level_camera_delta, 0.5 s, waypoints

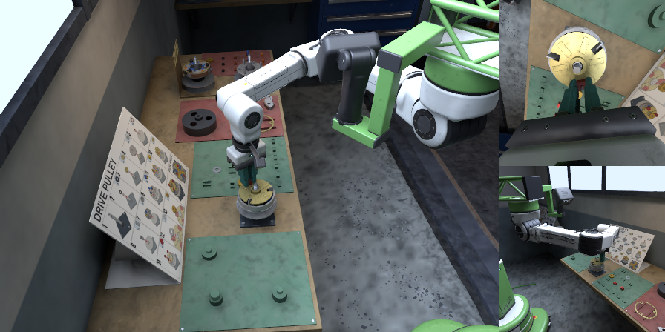R -36 805 811, 0 100 0, -83 0 -56, 15. Base. Camera 914, -3 68 73, 100 4 0

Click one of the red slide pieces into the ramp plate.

R500499500500500500515 B500500500
